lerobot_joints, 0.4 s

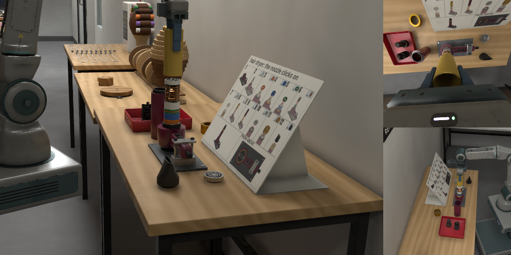R joints 2 3 -19 97 1 80 0, 441 -142 304, -1 0 -100, -36 -93 0, 52. Torso joints 423. Base. Camera -388 -1275 471, 60 75 -27, 79 -62 3
{"j1.pos": 2.3, "j2.pos": 3.0, "j3.pos": -18.9, "j4.pos": 97.1, "j5.pos": 0.8, "j6.pos": 80.3, "j7.pos": -0.3, "grip.pos": 47, "t1.pos": 422.9, "forward.pos": 0.0, "left.pos": 0.0, "turn_left.pos": 0.0}

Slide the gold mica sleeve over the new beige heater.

{"j1.pos": 2.3, "j2.pos": 3.2, "j3.pos": -18.8, "j4.pos": 99.6, "j5.pos": 0.8, "j6.pos": 77.6, "j7.pos": -0.2, "grip.pos": 44, "t1.pos": 422.9, "forward.pos": 0.0, "left.pos": 0.0, "turn_left.pos": 0.0}
